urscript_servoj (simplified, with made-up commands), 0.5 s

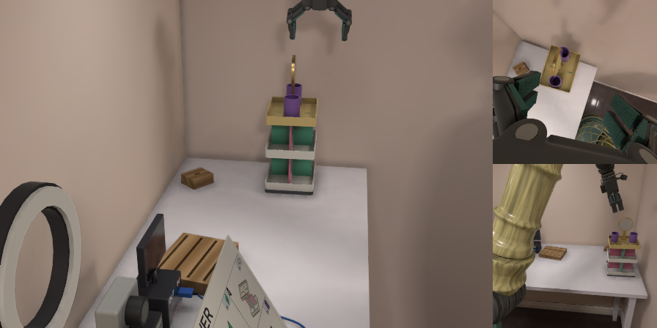R joints 168 21 0 102 -44 -65 89, 679 -466 430, 9 -33 -94, -97 -25 -1, 112. Torso joints 590. Base. Camera 280 1058 765, 33 -86 -40, -93 -36 0
servoj([2.9366, 0.3708, -0.0068, 1.7810, -0.7726, -1.1292, 1.5546])
rq_move(1)
set_torso([0.590])
set_base([0.000, 0.000, 0.0000])

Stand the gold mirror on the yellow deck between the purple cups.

servoj([2.9472, 0.3655, -0.0077, 1.7973, -0.7656, -1.1306, 1.5594])
rq_move(0)
set_base([0.000, 0.000, -0.0003])
